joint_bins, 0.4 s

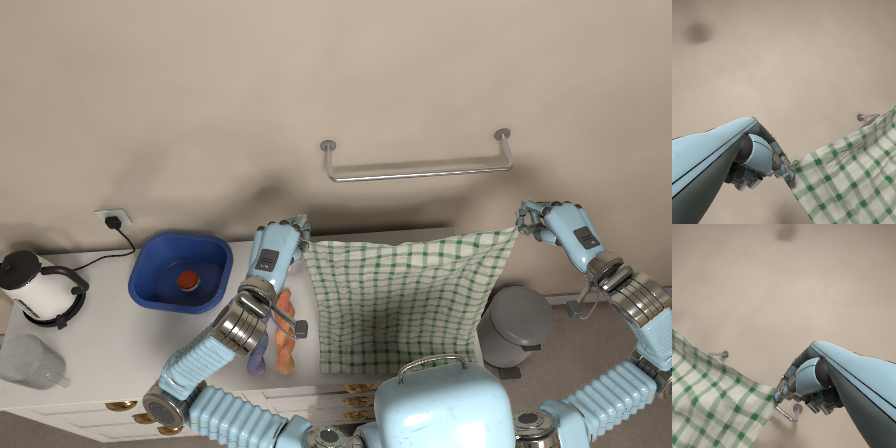R joints 43 76 28 126 84 -83 38, 428 -231 1392, 38 28 -88, 86 24 45, 0, tips 19 83 125, 19 94 128, 6 69 79, -10 65 58, -22 62 51. L joints 50 75 21 129 82 -84 43, 430 201 1393, 38 -28 -88, -86 25 -45, 0, tips 17 -79 126, 18 -94 128, 7 -71 80, -9 -65 57, -22 -62 51. Torso joints 443. Camera -44 156 2232, 52 -2 -86, -7 -100 -2

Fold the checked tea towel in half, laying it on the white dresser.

110 107 114 133 95 150 114 1 128 128 128 128 128 128 128 128 128 128 128 128 128 128 128 105 108 116 132 94 150 112 0 128 128 128 128 128 128 128 128 128 128 128 128 128 128 128 128
